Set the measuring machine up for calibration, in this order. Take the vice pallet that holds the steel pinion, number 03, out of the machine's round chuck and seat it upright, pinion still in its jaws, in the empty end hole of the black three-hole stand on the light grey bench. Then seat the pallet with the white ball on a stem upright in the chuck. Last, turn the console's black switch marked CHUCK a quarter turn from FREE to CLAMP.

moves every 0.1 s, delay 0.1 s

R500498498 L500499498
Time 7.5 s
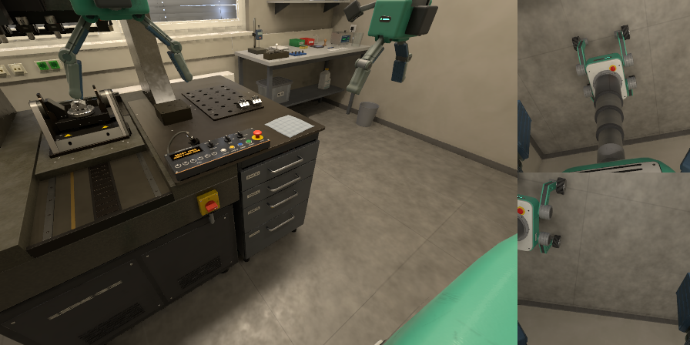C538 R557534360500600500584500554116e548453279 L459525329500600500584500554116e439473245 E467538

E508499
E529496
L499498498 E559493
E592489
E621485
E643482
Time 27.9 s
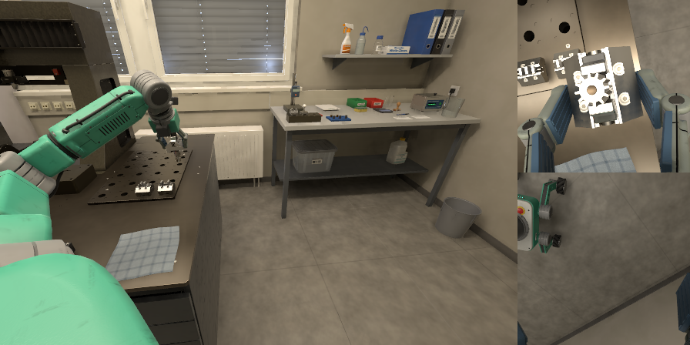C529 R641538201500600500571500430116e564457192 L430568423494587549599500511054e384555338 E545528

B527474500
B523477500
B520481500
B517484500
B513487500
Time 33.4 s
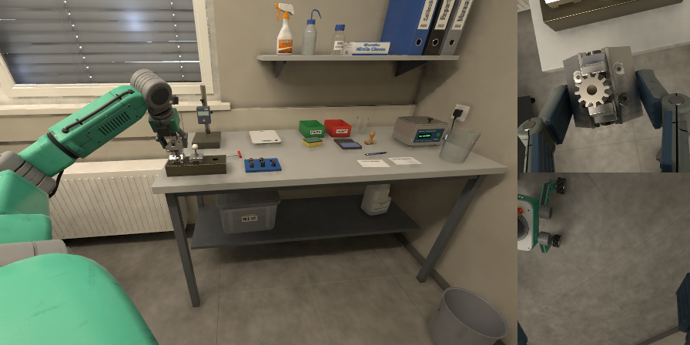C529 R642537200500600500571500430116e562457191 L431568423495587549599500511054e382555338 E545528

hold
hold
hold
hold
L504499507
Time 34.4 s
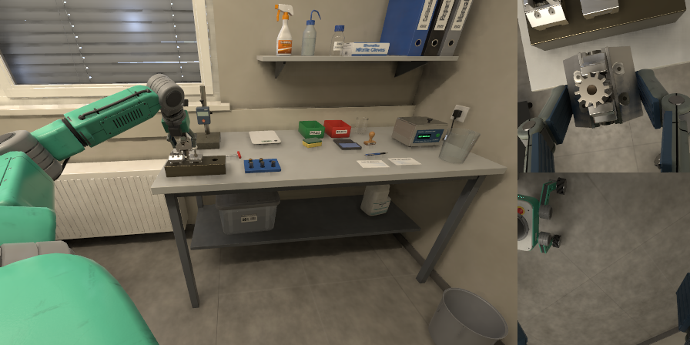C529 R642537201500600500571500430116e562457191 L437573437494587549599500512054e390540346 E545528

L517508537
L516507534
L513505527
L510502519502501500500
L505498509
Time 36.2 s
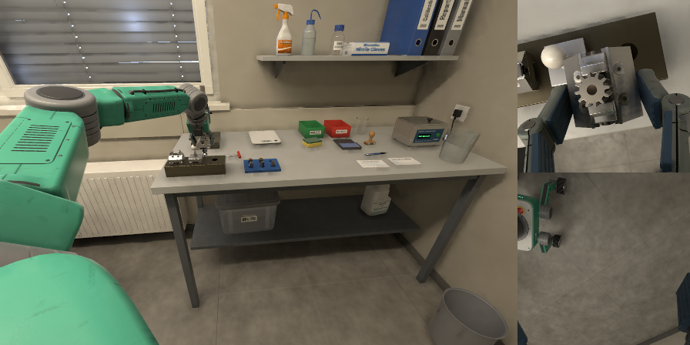C529 R642537200500600500571500430116e562457191 L446580460495587550599500511054e414526357 E545528

L514503519
L510503514
L507504508
L503506503
L501508499
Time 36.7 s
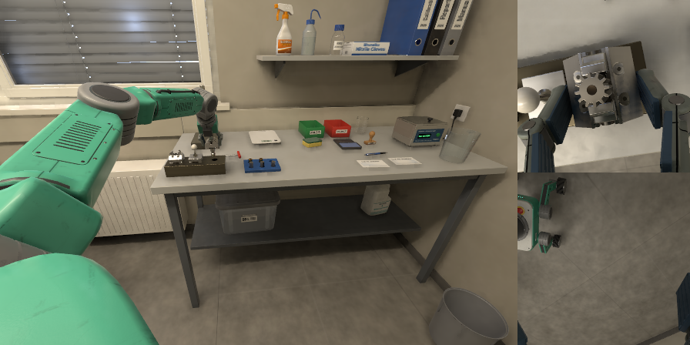C529 R641537200500600500571500430116e562457191 L452585469495587550599500510054e426528361 E545528

L500510497
L500512496
L500513497
L500513497
L500512497
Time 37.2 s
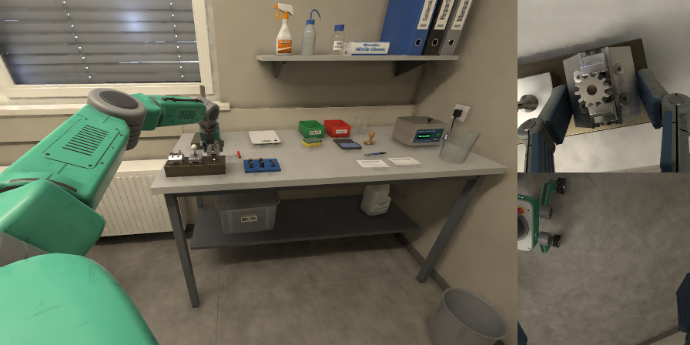C529 R641537200500600500571500430116e562457191 L452593469495587550599500511054e427532362 E545528

L500511496e504512504
L500508496
L500505496
L500500497
hold
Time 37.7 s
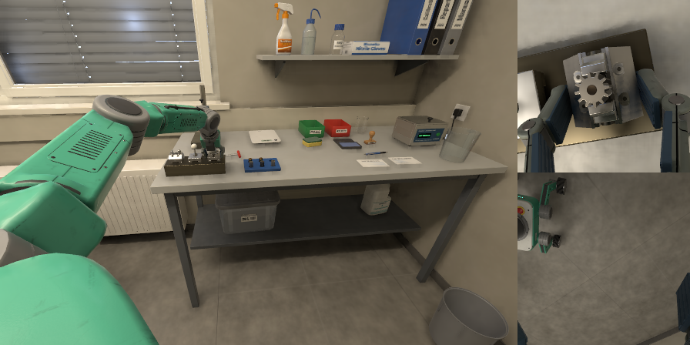C529 R641537200500600500571500430116e561457191 L452599469495587550599500510054e427534363 E545528

hold
hold
L500496497
hold
hold
hold
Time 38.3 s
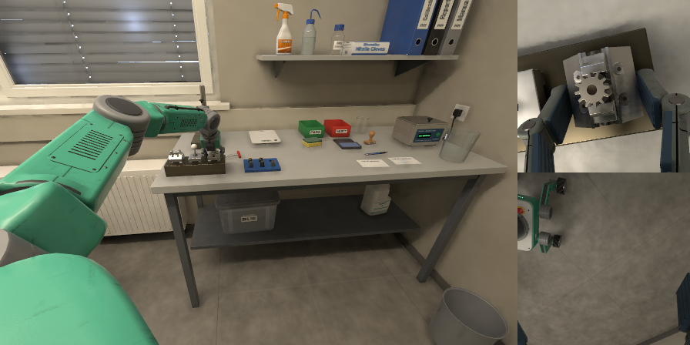C529 R641537200500600500571500430116e561457191 L452599469495587550599500511054e427534363 E545528

L500498498500500500516
hold
hold
hold
hold
hold
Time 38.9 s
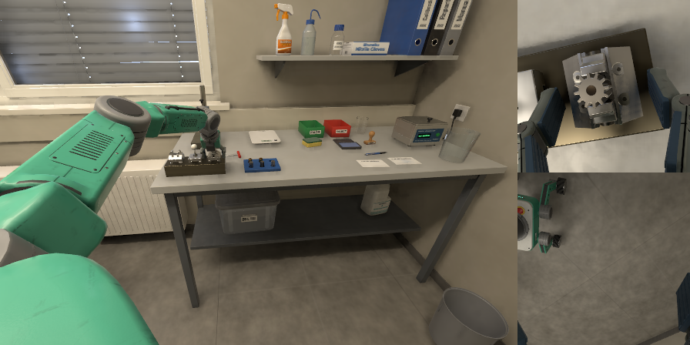C529 R641537200500600500571500430116e561457191 L452599469495587550599500511070e427534363 E545528

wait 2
L501492488
L502487478
L500482471
L498480470
L488484475
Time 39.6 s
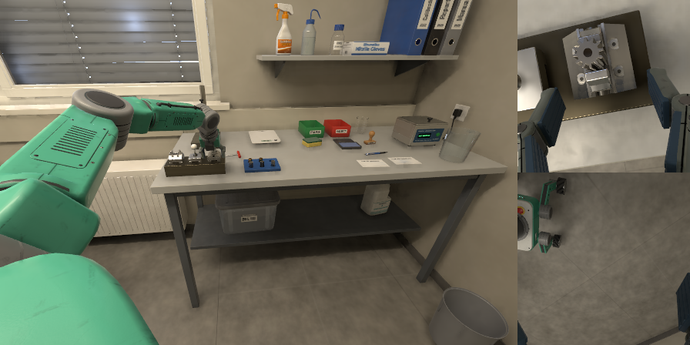C529 R641537200500600500571500430116e561457191 L452594461495586550599500510070e415529358 E545528

L476491483
L466496490499499501500
L464498493
L468498495
L476498496
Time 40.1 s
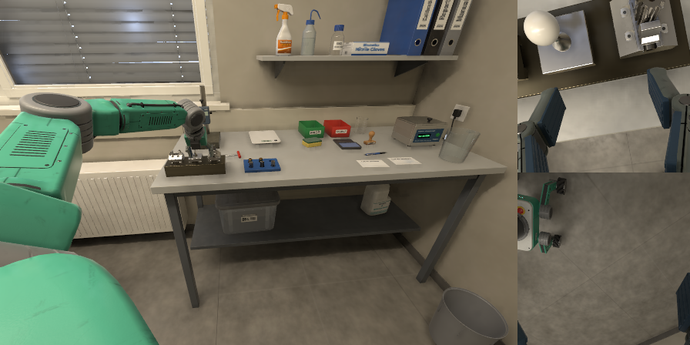C529 R641537201500600500571500430116e561457191 L438591454494587549599500511070e401532353 E545528

L487497497
L496498497
hold
hold
L500501506501500500500
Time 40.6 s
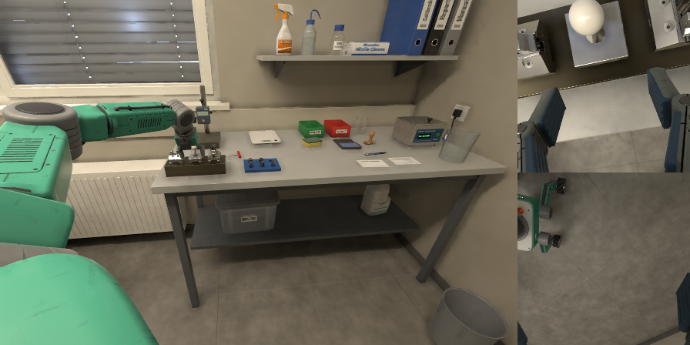C529 R642537201500600500571500430116e562457191 L433591454494587549599500511070e399534351 E545528

L499505513
L499508515
L498508514
L498508513
L498507512
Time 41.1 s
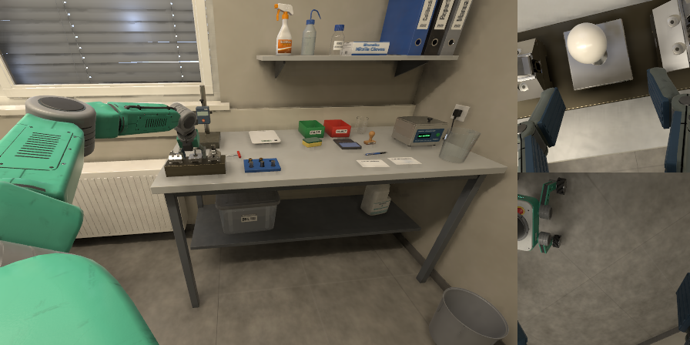C529 R641537201500600500571500430116e562457191 L433595461494587550599500511070e408532356 E545528

L499507510
L499506509
L499502505
hold
hold
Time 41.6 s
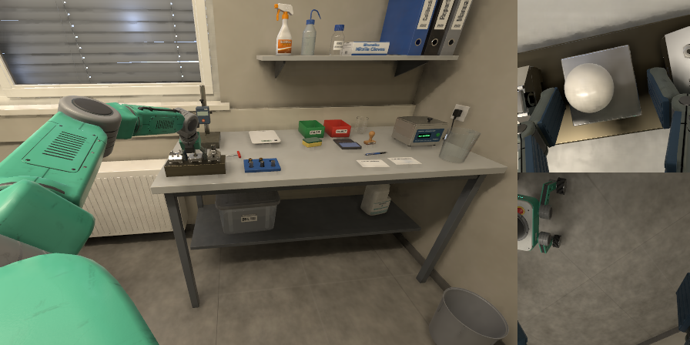C529 R641537200500600500571500430116e561457191 L432599467494587550599500511070e414534359 E545528

hold
L500498497500500500460
L500498497500500500460
L500498498500500500460
L500497498
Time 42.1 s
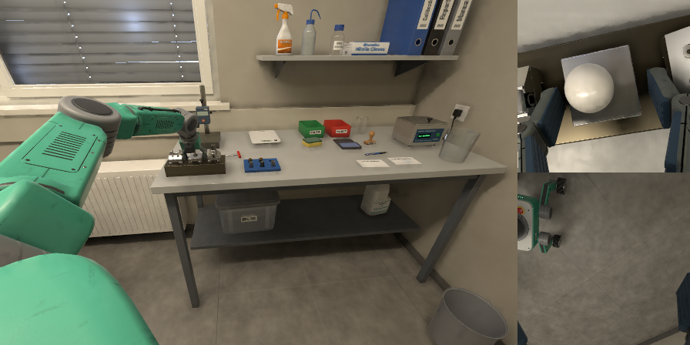C529 R641537200500600500571500430116e562457191 L432599466494587550599500511061e414534359 E545528

L500497498500500500460
L500497497500500500490
L500495497500500500490
L500487497500500500490
L500476498e500498500
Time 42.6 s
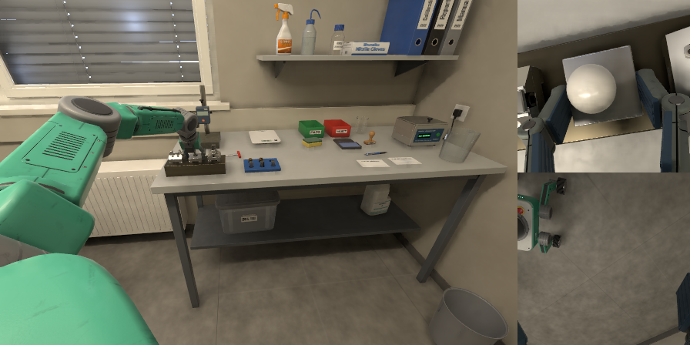C529 R641537200500600500571500430116e562457191 L432598466494587549599500511053e413533358 E545528

L501467497
L501462496
L500461496
L499464493
L496470483
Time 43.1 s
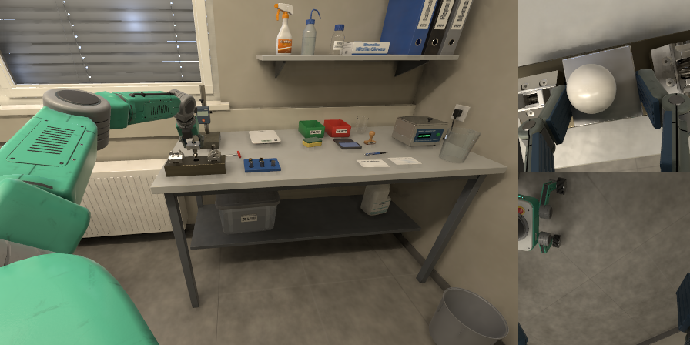C529 R641537200500600500571500430116e562457191 L432581465494587549599500511053e411528356 E545528

L493476472
L489481458500499500500
L487484447
L487487443500499500500
L488488443500499500500e468557478
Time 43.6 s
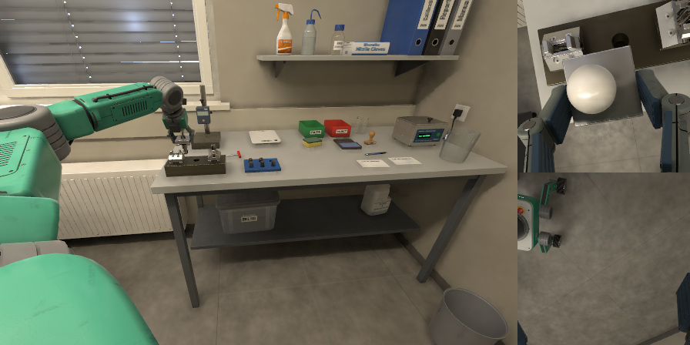C529 R641537200500600500571500430116e562457191 L427572444494586550599500512053e388541345 E545528

L488488445499498500500e477547478
L486487447e482536479
L489489456e487524483
L492491467500499500500e491514487
L496494482
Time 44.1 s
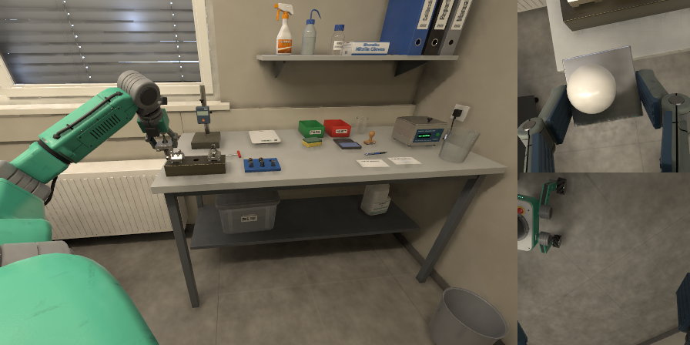C529 R642537200500600500571500430116e562457191 L421568421493586550599500514053e379560334 E545528

hold
L500497498
hold
hold
B498499500
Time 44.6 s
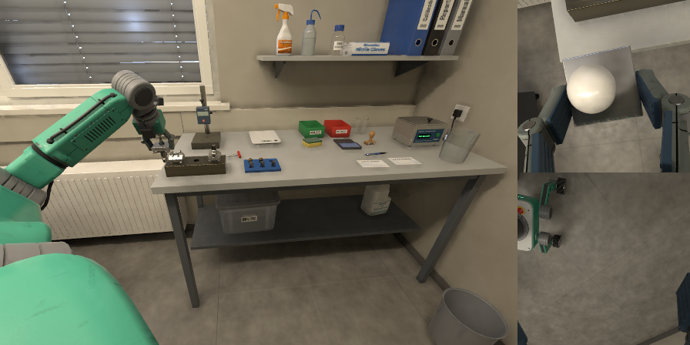C529 R642537201500600500571500430116e562457192 L420568420493587550599500515053e379561334 E545528

B493499500
B488498499
B483496499
B478495499
L501496497 B473494499
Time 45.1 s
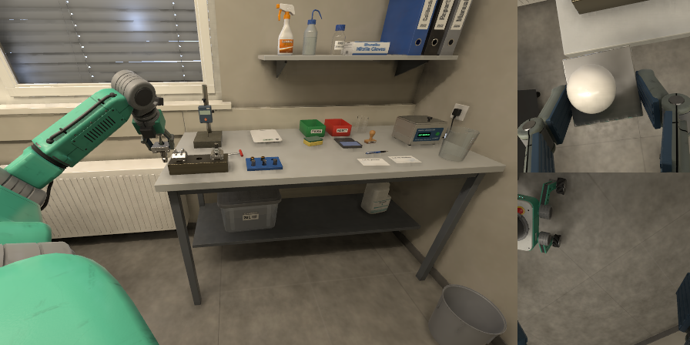C529 R642537200500600500571500430116e562457191 L420568419493587549599500515053e379561333 E545528

B469493499
B464492499
B459491499
B455490499
B452489499
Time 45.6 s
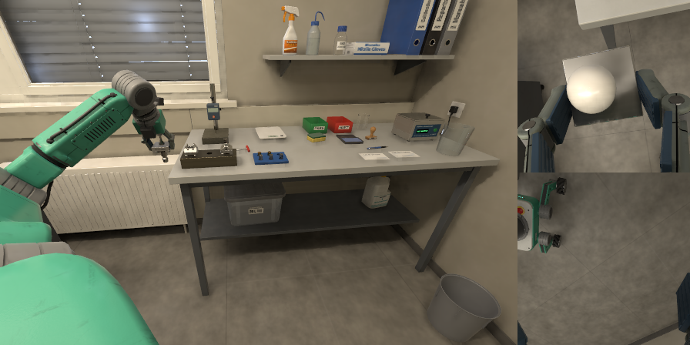C529 R642537200500600500571500430116e562457191 L421568419493587549599500515053e379561333 E545528

B448489498
B444488498
B440487498
B438486498
B435486498
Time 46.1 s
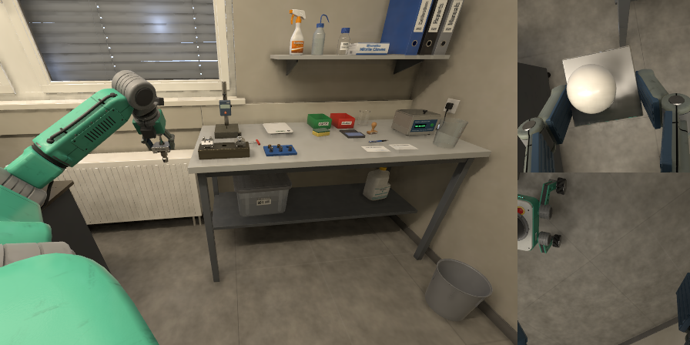C529 R642537200500600500571500430116e562457191 L421568419493587550599500515053e379561333 E545528

B432486498
B430485498
B429484498
B427484498
B426484498
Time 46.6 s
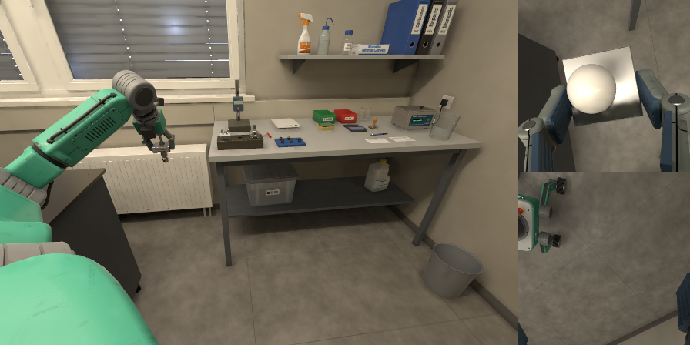C529 R642537200500600500571500430116e562457191 L421568420493587550599500515053e379561333 E545528

B425484498
B425484498
B425484498
B425484498
B425484498
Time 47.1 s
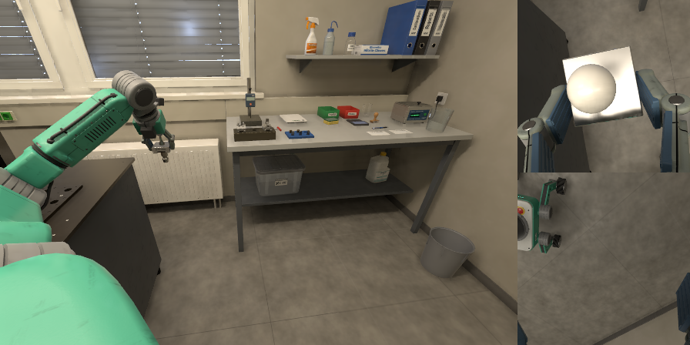C529 R642537201500600500571500430116e562457191 L421568420493587550599500515053e379561334 E545528

B426484497
B428484497
B430484498
B431485498
B433486498
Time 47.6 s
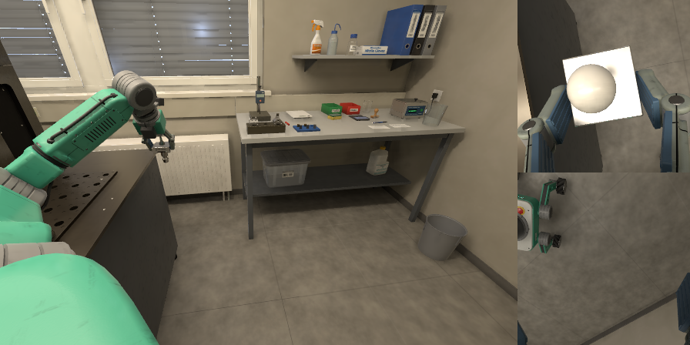C529 R642537201500600500571500430116e562457192 L421568420493587550599500515053e379561334 E545528

B436486498
B439486498
B442487499
B445488499
B448489498
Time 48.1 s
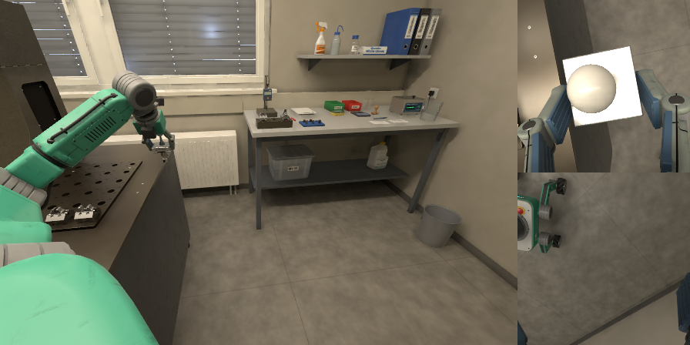C529 R642537201500600500571500430116e562457192 L421568420493587550599500515053e379561334 E545528

B452490498
B457491499
B461492499
B466493499
B470493499
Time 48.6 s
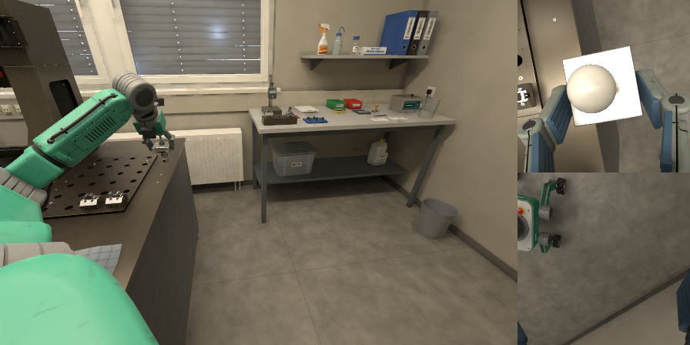C529 R642537201500600500571500430116e562457192 L421568420493587550599500515053e379561334 E545528

B475494499
B480495499
B485497500
B490498500
B495499500
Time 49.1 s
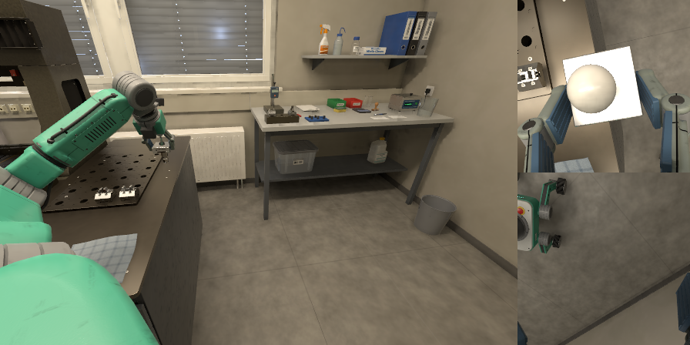C529 R642537201500600500571500430116e562457192 L421568420493586550599500515053e379561334 E545528

B497501500
B496503500
B493507500
B489510500
B485514500
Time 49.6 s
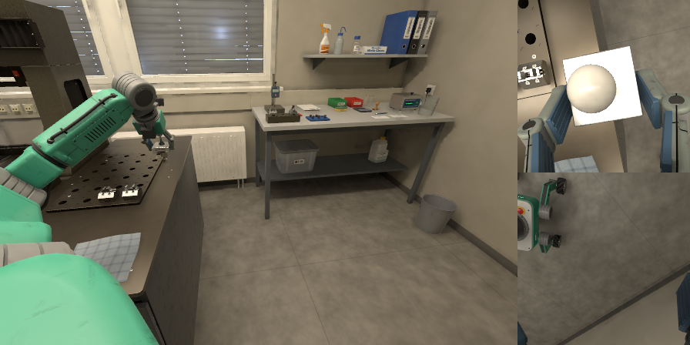C529 R641537201499600500571500430116e561457192 L420568420493587550599500515053e378561334 E545528

L498498498500500500500 B481517500
B477521500
B473524500
B470527500
B467529500
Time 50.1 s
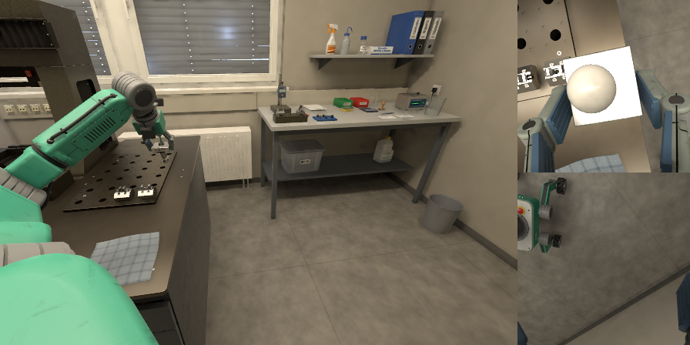C529 R641537201500600500571500430116e561457192 L420568420492587549599500515053e378561334 E545528

B464532500
B461535500
B458538500
B455540500
B453542500
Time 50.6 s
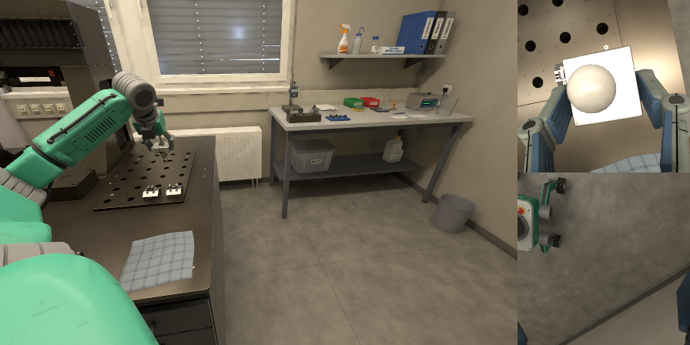C529 R641537201500600500571500430116e561457192 L420568420493587549599500515053e378561334 E545528

B451544500
B449545500
B448547500
B446548501
L500496498 B445550501
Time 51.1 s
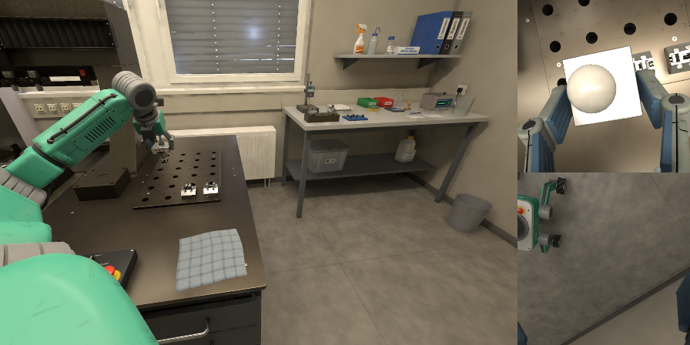C529 R641537201500600500571500430116e561457192 L420568420493587549599500515053e378561334 E545528

B444550500
B443551500
B442551500
B443552500
B443551500
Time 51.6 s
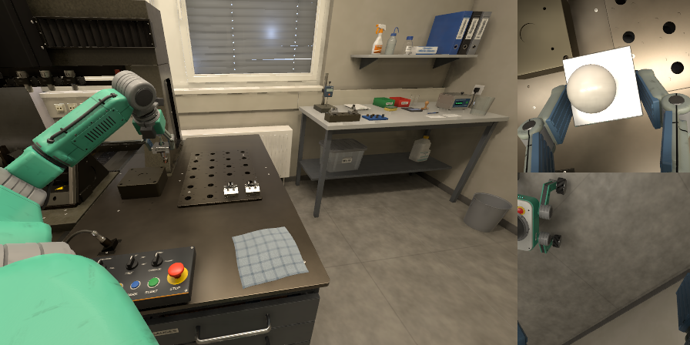C529 R641537201500600500571500430116e562457192 L420568420493587549599500515053e379561334 E545528

B443551500
B444550500
B445549500
B446548500
B447547501
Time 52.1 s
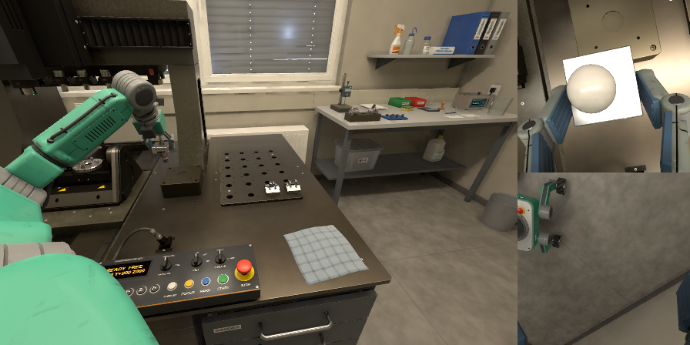C529 R642537201500600500571500430116e562457192 L421568420493587549599500515053e379561334 E545528

B449546501
B451544500
B453542500
B455540500
B458538500
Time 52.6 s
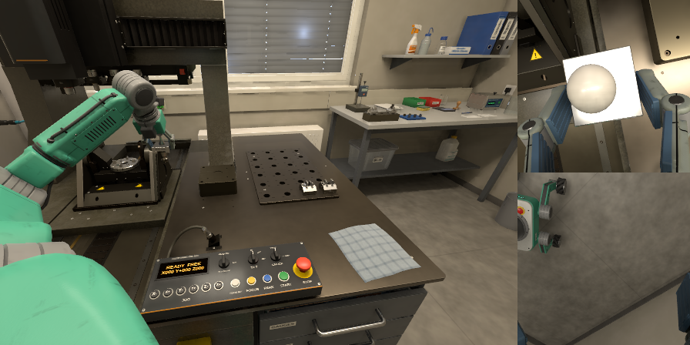C529 R642537201500600500571500430116e563457191 L421568420493587549599500515053e379561334 E545528

B461535500
B464532500
B467529500
B471526500
B474523500
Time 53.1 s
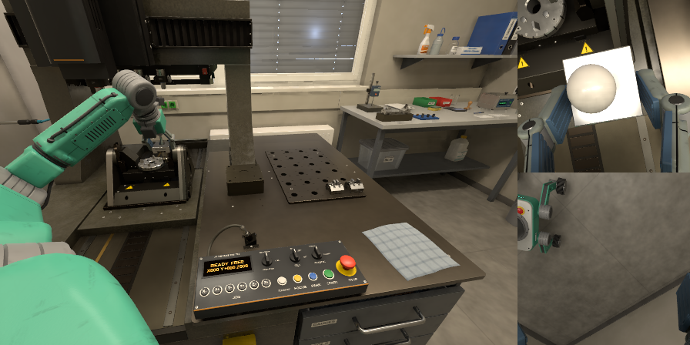C529 R642537200500600500571500430116e563457191 L421568419493587549599500515053e380561334 E545528

B477521500
B481517500
B485514500
B489510500
B493507500
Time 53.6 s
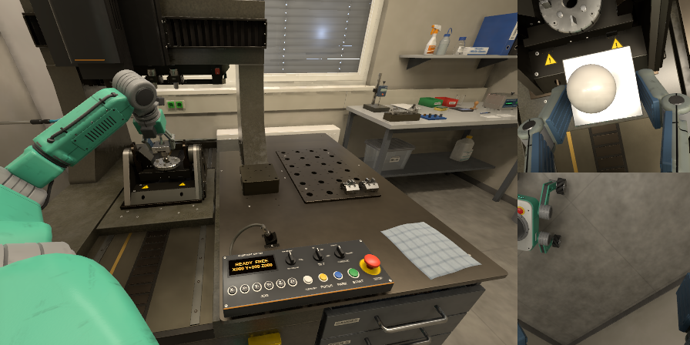C529 R642537200500600500571500430116e563457191 L421568419493587549599500515053e380561333 E545528

B496503500
hold
hold
hold
hold
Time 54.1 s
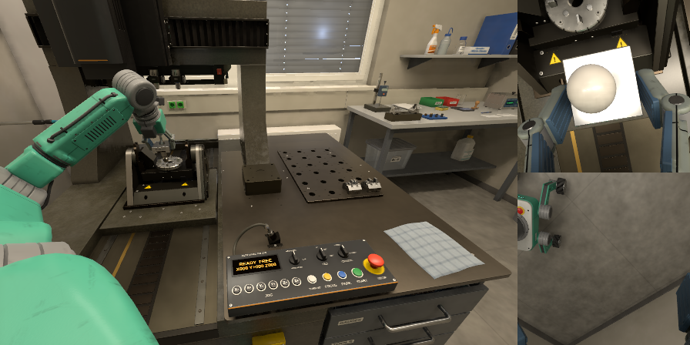C529 R642537200500600500571500430116e563457191 L421568419493587549599500515053e379561334 E545528

hold
L495500508
L491503519
L486506531
L484508537
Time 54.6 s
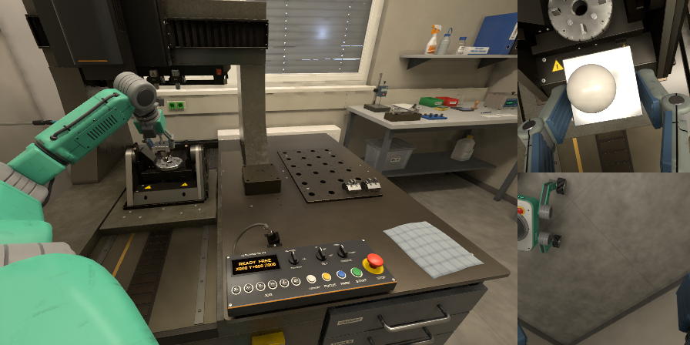C529 R642537201500600500571500430116e562457192 L417570428493587549599500515053e380558336 E545528

L482509540
L482509540
L485507534
L488505527
L493506520501499500500
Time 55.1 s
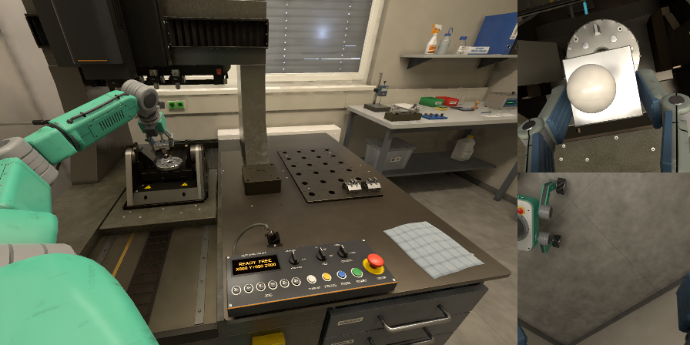C529 R642537200500600500571500430116e562457191 L409577447493587549599500515053e385547342 E545528

L496507515
L498508511
L498508508
L499504504
hold
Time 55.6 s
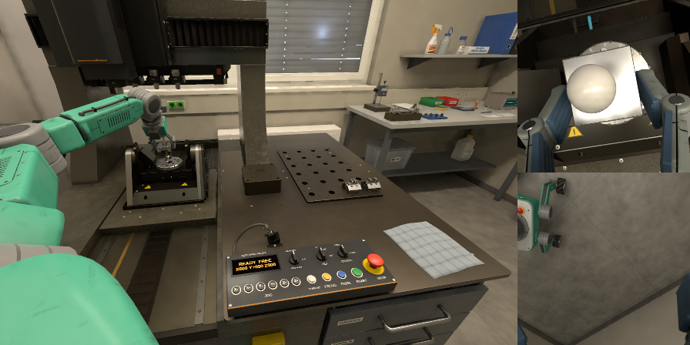C529 R642537200500600500571500430116e562457191 L407582454492587549599500516053e389542345 E545528

hold
L500495497501500500500
hold
hold
L501504498
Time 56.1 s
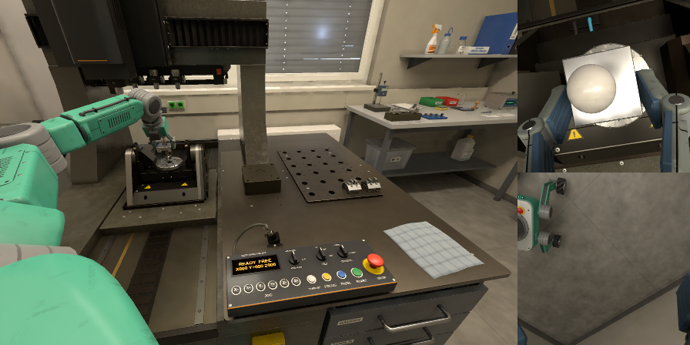C529 R642537200500600500571500430116e562457191 L407582454492587549599500516053e389542345 E545528

L501511499
L501514498
L501514498
L500514497
L500513497
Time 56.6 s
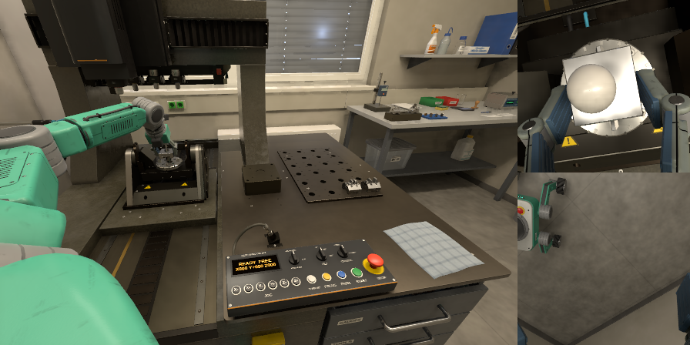C529 R642537200500600500571500430116e562457191 L407591455492587549599500516053e389543345 E545528

L500511497
L500507497
hold
hold
L500499498
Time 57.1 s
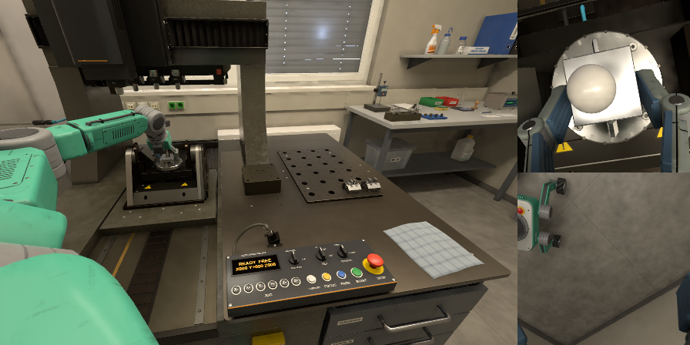C529 R642537200500600500571500430116e562457191 L407595455492586550599500516053e389544345 E545528

hold
L500497498
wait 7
L500496498500500500516
L500497498
hold
hold
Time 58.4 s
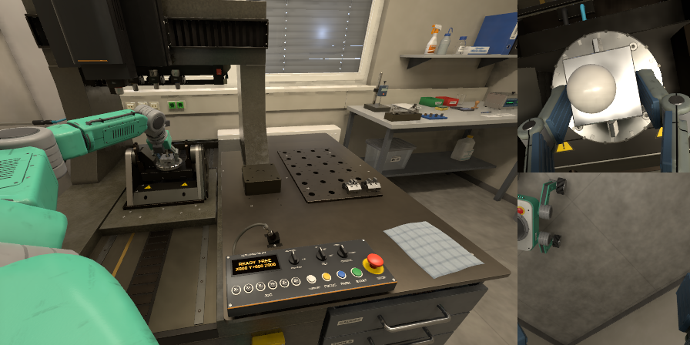C529 R642537201500600500571500430116e562457191 L407595454492587549599500516054e389544345 E545528

hold
hold
hold
L501496492
L502492484
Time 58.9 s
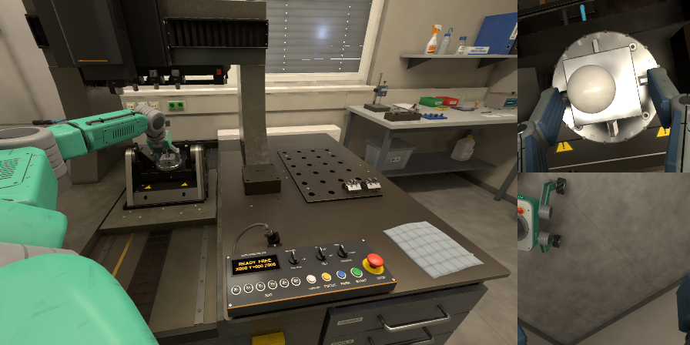C529 R642537200500600500571500430116e562457191 L408594454492587549599500516070e388545345 E545528

L503486476
L504481471
L504480470
L504482472
L503487480
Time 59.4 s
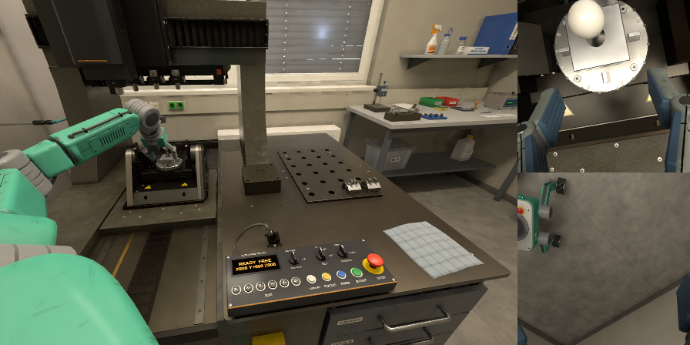C529 R642537201500600500571500430116e562457192 L410586440492586550599500516070e381556337 E545528

hold
hold
L500498499
hold
L501497495500500500465
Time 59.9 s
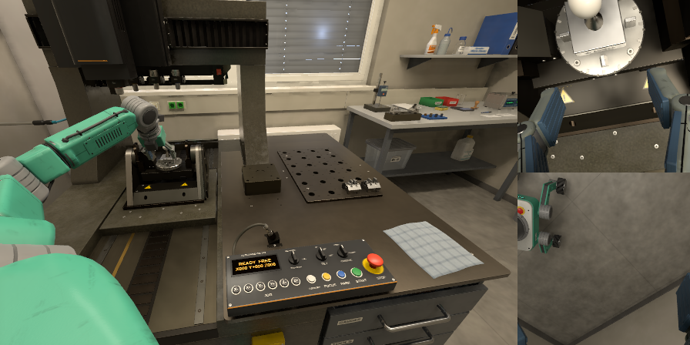C529 R642537201500600500571500430116e562457192 L410585439492587549599500516070e380557336 E545528

L508496486499500500500
L515494474498500500500
L522492463497500500500
L527492457496500499500
L533494457495500499500
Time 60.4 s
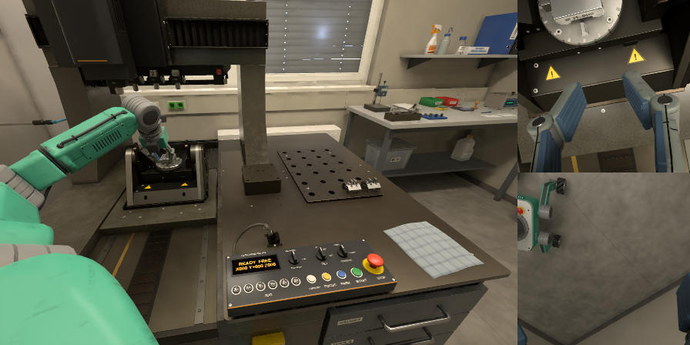C529 R642537201500600500571500430116e562457192 L419583425492588546599500516035e378561332 E545528

L538497461495500499500
L543501466494500499500
L546504470494501499500
L548506473495501499500
L549507474495500499500
